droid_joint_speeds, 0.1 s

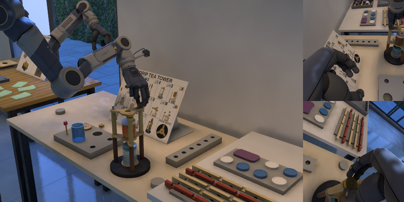R joints 22 41 -57 77 -3 -110 101, 532 -231 266, 1 1 -100, 22 -98 0, 20, tips 16 28 125, 24 62 125, 6 64 125, -10 43 56, -22 42 51. L joints 26 33 -14 98 54 -108 -13, 464 159 396, -24 -35 -90, -82 58 0, 32, tips 15 -24 124, 24 -70 125, 6 -70 125, -10 -40 66, -21 -39 60. Torso joints 734. Base. Camera 131 -1524 772, 31 89 -35, 94 -33 -2

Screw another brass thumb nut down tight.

[1.13, -0.24, -0.81, 0.85, 0.18, 1.09, -1.71, 0.76, -0.005, -0.019, 0.004, -0.002, 0.012, 0.003, 0.006, 0.019, 0.001, 0.000, 0.000, 0.000, 0.000, 0.000, 0.000, 0.00, 0.01, 0.00, -0.01, 0.00, 0.00, 0.00, 0.67, 0.000, 0.000, 0.000, 0.000, 0.000, 0.000, 0.000, 0.000, 0.000, 0.000, 0.000, 0.000, 0.000, 0.000, 0.000, -0.004, 0.000, 0.000, 0.00]
